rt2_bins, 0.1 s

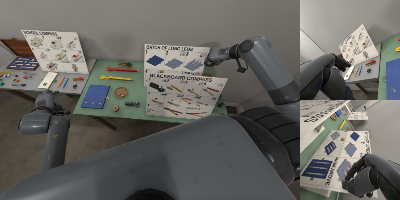R 457 -518 228, 33 -25 -91, 63 77 2, 0, tips 24 40 123, 24 57 123, 6 34 83, -12 31 78. L 499 383 175, 39 15 -91, -89 -19 -42, 96, tips 17 13 122, 29 -106 123, 6 -107 125, -18 -107 121. Base. Head -18 63. Camera 110 -20 675, 44 -14 -89, -31 -95 0

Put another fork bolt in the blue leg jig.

0 133 142 139 131 127 128 255 128 128 128 128 128 128 128 128 128 128 128 128 128 128 128 128 128 128 0 128 128 128 128 128 128 128 128 128 128 128 128 128 128 128 128 128
